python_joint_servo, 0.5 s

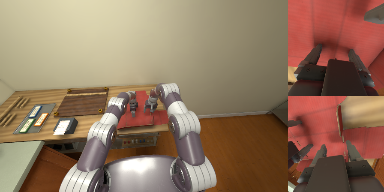R joints -6 59 17 68 17 35 -8, 545 -97 57, 2 17 -99, 1 -99 -17, 66. L joints -16 82 3 47 0 49 -73, 582 39 15, 0 0 -100, -100 -1 0, 90. Torso joints 865. Base. Camera 17 -6 840, 67 -6 -74, -9 -100 0
right.servo_j([-0.111, 1.027, 0.300, 1.183, 0.288, 0.618, -0.134])
right.gripper.move(0.066)
left.servo_j([-0.281, 1.431, 0.047, 0.815, -0.006, 0.851, -1.276])
left.gripper.move(0.090)
torso.move(0.865)
base.move(0.000, 0.000, 0.000)

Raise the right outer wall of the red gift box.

right.servo_j([0.104, 0.972, 0.349, 1.257, 0.164, 0.575, -0.250])
right.gripper.move(0.079)
left.servo_j([-0.283, 1.462, 0.047, 0.796, -0.011, 0.843, -1.272])
left.gripper.move(0.091)
torso.move(0.864)
